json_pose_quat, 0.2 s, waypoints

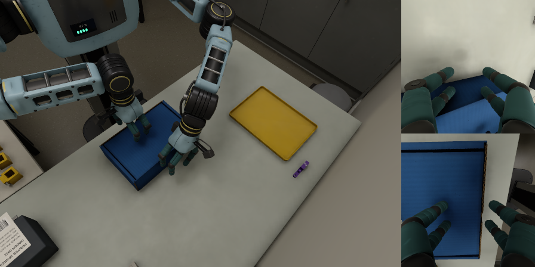R 404 -72 98, 0 0 -100, -99 -13 0, 63, tips 19 -39 131, 19 40 131, -19 37 131, -19 -38 131. L 563 -30 65, 6 -42 -91, 13 -90 42, 44, tips 19 30 131, 19 -30 131, -19 -30 131, -19 30 131. Base. Camera 820 -186 739, -37 35 -86, 61 79 6
{"right": {"position": [0.404, -0.072, 0.098], "rotation": [0.001, -0.753, 0.658, -0.001], "gripper": 0.063, "thumb": [0.019, -0.039, 0.131], "index": [0.019, 0.040, 0.131], "middle": [-0.019, 0.037, 0.131], "ring": [-0.019, -0.038, 0.131]}, "left": {"position": [0.563, -0.030, 0.065], "rotation": [0.216, 0.974, 0.071, 0.016], "gripper": 0.044, "thumb": [0.019, 0.030, 0.131], "index": [0.019, -0.030, 0.131], "middle": [-0.019, -0.030, 0.131], "ring": [-0.019, 0.030, 0.131]}, "base": [0.000, 0.000, 0.000]}

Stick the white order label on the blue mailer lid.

{"right": {"position": [0.403, -0.071, 0.103], "rotation": [-0.001, -0.753, 0.658, 0.003], "gripper": 0.058, "thumb": [0.019, -0.037, 0.131], "index": [0.019, 0.037, 0.131], "ring": [-0.019, -0.037, 0.131]}, "left": {"rotation": [0.215, 0.974, 0.072, 0.017]}}
